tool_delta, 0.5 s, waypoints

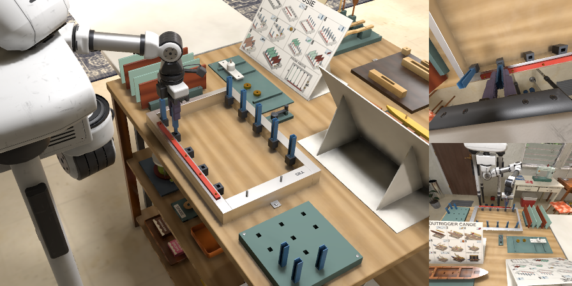R -120 872 1147, 0 100 0, 49 0 -87, 13. Base. Camera 992, 0 65 76, 100 0 0

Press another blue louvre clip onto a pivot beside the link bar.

R500500509500500500487 B500500500
